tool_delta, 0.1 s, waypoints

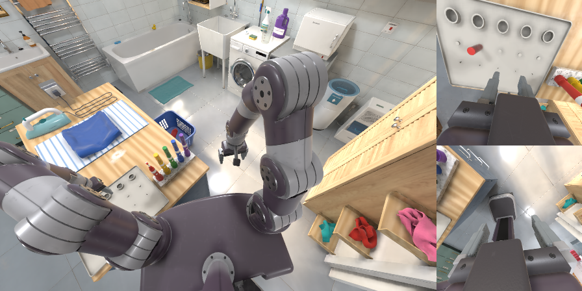R 65 619 329, 0 100 0, 98 0 21, 94. L -532 716 182, 2 100 0, 66 -1 75, 42. Base. Camera 890, 0 84 54, 100 0 0

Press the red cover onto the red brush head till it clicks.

R500501500 L505471515501500500500 B500500500
